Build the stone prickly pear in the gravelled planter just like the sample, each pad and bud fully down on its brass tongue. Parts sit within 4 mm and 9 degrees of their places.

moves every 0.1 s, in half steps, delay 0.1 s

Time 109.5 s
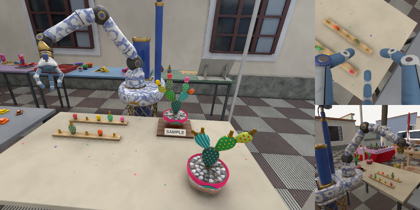C524 R370566437530581450405525483060t500462646i532519646m467519647e418479502

R518534483491464500500
R518534483492464498500
R518532483490464497500
R519532481489462499500
R519534481490462502500
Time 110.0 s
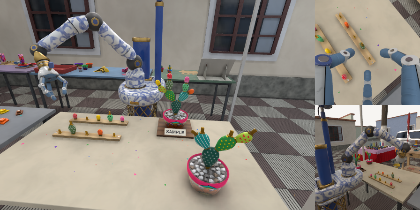C524 R376575433547576456417522449060t500462646i532519646m467519647e409489497

R521534482491464500500
R521532482491464500500
R519532481489464499500
R519534481489464499500
R521534482491464500500
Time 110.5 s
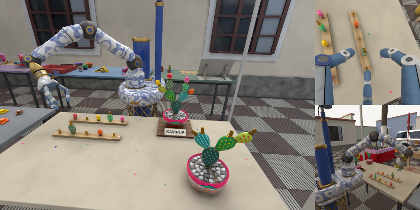C524 R382584428561572468440516422060t500462646i532519646m467519647e402500490

R521534482490464502500
R521532482488464501500
R519532481489464499500
R520532479489464499500
R521532482490466502500
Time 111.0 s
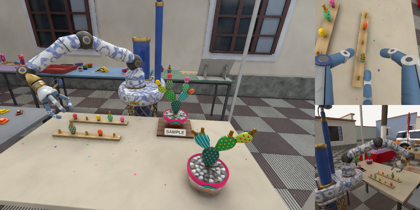C524 R388593423570570483471507405060t500462646i532519646m467519647e399513483

R520530484490468502500
R516524486491474500500
R510518490494480499500
R506508494
hold
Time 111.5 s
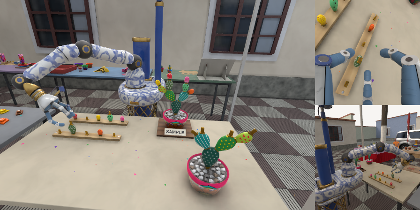C524 R392599420572569494492500400060t500462646i532519646m467519647e399523477

R502500501500500500500
hold
R500502500t500502500i498498500m503498499
R500520500t500505500i496497500m505497499
R501542503502498501500m505497500
R502550501t500505500i496498500m504498500
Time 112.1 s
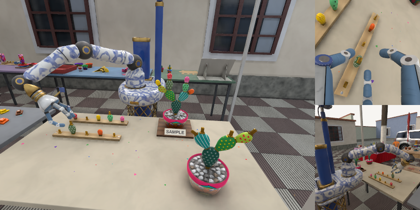C524 R392602420572569494492500400053t500465646i530517646m470517646e398526476

R500548500t500505500i496498500m504498500
R499542502i496498500m504497500
R500536500t500504500i496498500m504497500
R500522500t500504500i497498500m504498500
Rt500504500i497498500m504498500
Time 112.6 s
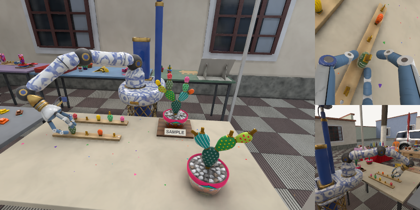C524 R392614420572569495493501400040t500471646i524514646m476514646e397533475

Rt500504500i497498500m504498500
Rt500504500i497498500m504498500
Rt500504500i497498500m504498500
Rt500499500i497498500m504498500
Ri496498500m504497500
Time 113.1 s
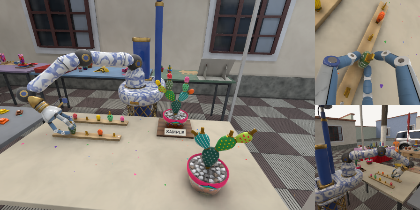C524 R392614421572569495493501400029t500476647i520511646m482511647e397533475

Ri496498500m504497500
Ri496498500m504497500
Ri496498500m504498500
Ri496498500m505497500
Ri496498500m500500499
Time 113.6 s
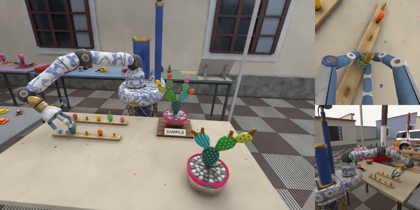C524 R392614420572569495493501400022t500474647i514509646m487508647e397533475

Ri496497500
Ri496497500
Ri496497500m499500500
Rt500505498i495497497m505497498
Rt500514494i485491489m516491491
Rt500519492i479487484m521487486
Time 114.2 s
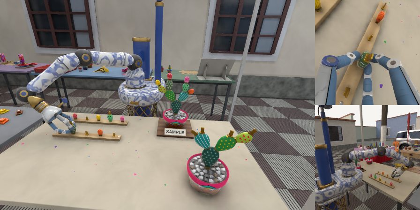C524 R392614420572569495493501400014t500476646i508506645m491507645e397533475

Rt500518492i482487486m516488488
Rt500519491m513488490
R500496500t500522490i481485485m515487488
R500484500t500524488i479483482m518485486
R500468500t500525487i478483481m519484484
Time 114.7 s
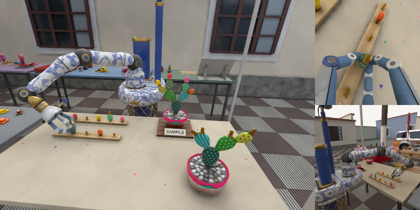C524 R392613420572569495493501400011t500476646i505505644m494506643e398532475

R499458502i479482481
R504460502m518484484
R517464507
R535466512
R557464512500502500500i480482481m518483484
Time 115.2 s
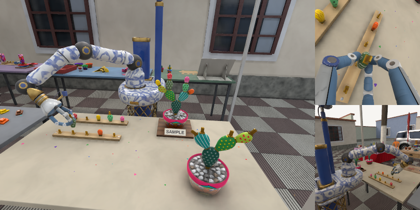C524 R396603422572570495493501400010t500476646i505505644m494506643e400520477

R576462506499504502500
R589460495501504503500
R593458484501504503500t500526486i481481481m517483484
R593458475
R594458473499504502500
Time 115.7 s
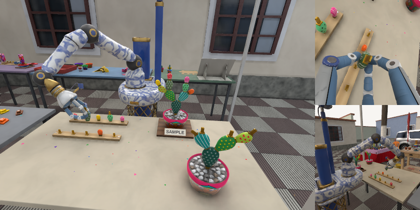C524 R420592419570571493489500401010t500476646i505505644m494506643e411499480

R594460473501504503500t500525487i481481482m516483486
R595458471501504503500
R591460469499504502500
R591460469500504500500
R587462474500504500500
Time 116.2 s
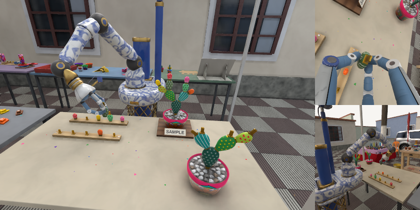C524 R445581411568573490485500401010t500476646i505505644m494506643e425488480

R574466476499504502500t500526486i482481482m515483486
R543480487
R514492496
hold
Ri483480483m514482487
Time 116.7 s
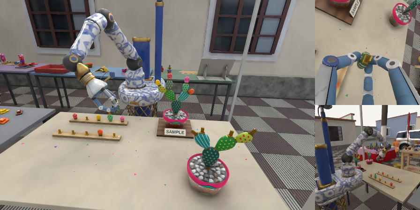C524 R456576408567574489483500401010t500476646i505505644m494506643e431484481

R500500500
B501506500
B501516500
Rm513482487 B502528500
B503537500
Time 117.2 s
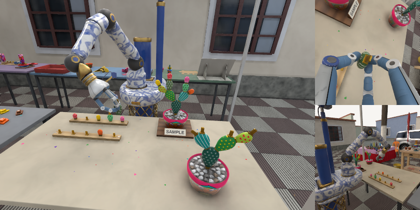C524 R462577407567574489483500401010t500476646i506505644m494506643e437484479

B504544500
Ri484480484m512482488 B505549500
B505551500
B504551500
B504547500
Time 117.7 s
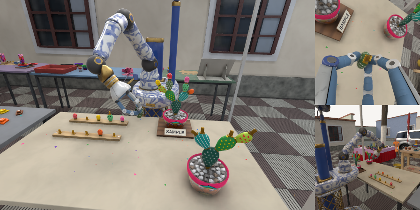C524 R488577401567574489483500401010t500476646i505504644m494505643e463484473

Rt501527485i485480484m511482489 B504541500
B503533500
B502523500
B501512500
hold
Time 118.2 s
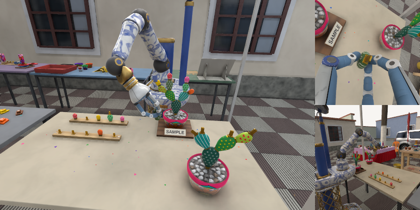C524 R504577397567574489483500401010t500476646i506504644m494505643e479484469

Rm510482489
hold
Ri486479485m509482490
hold
hold
R527486478
